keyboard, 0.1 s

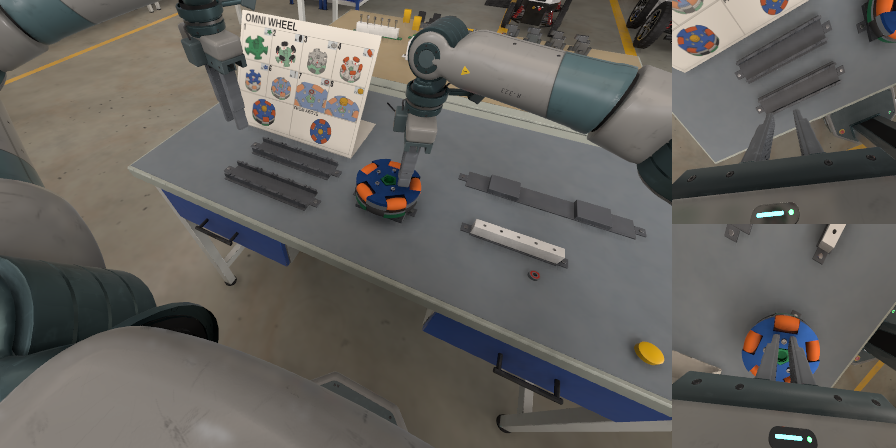R 153 431 457, 0 100 0, -16 0 -99, 17. L -217 340 544, 0 100 0, 71 0 -70, 35. Base. Camera 524, 0 80 60, 100 0 0

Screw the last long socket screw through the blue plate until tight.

R> s1 q12
